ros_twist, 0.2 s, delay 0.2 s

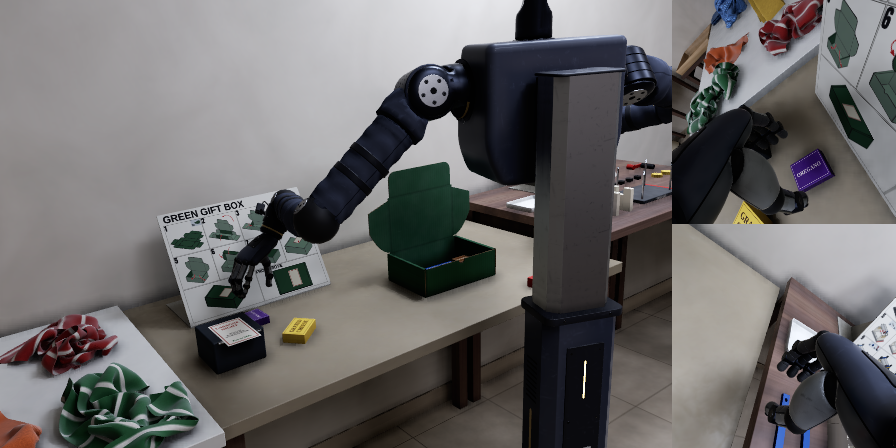R 548 -362 183, 0 0 -100, 98 20 0, 40, tips 15 19 124, 21 74 125, 4 74 125, -12 75 121, -27 77 110. L 325 593 94, 0 0 -100, 40 -92 0, 71, tips 15 -4 124, 21 -89 126, 4 -89 125, -13 -90 122, -27 -92 108. Base. Camera -1103 656 658, 94 -19 -28, -21 -97 -7

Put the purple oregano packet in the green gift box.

right_twist: {linear: {x: 0.000, y: 0.000, z: 0.000}, angular: {x: 0.00, y: 0.00, z: 0.00}}
right_gripper: {position: 0.040}
right_thumb: {thumb_x: 0.000, thumb_y: 0.000, thumb_z: 0.000}
right_index: {index_x: 0.000, index_y: 0.000, index_z: 0.000}
right_middle: {middle_x: 0.000, middle_y: 0.000, middle_z: 0.000}
right_ring: {ring_x: 0.000, ring_y: 0.000, ring_z: 0.000}
right_little: {little_x: 0.000, little_y: 0.000, little_z: 0.000}
left_twist: {linear: {x: 0.005, y: -0.002, z: -0.118}, angular: {x: 0.00, y: 0.00, z: 0.00}}
left_gripper: {position: 0.071}
left_thumb: {thumb_x: 0.000, thumb_y: 0.000, thumb_z: 0.000}
left_index: {index_x: 0.000, index_y: 0.000, index_z: 0.000}
left_middle: {middle_x: 0.000, middle_y: 0.000, middle_z: 0.000}
left_ring: {ring_x: 0.000, ring_y: 0.000, ring_z: 0.000}
left_little: {little_x: 0.000, little_y: 0.000, little_z: 0.000}
cmd_vel: {linear: {x: 0.000, y: 0.000}, angular: {z: 0.00}}
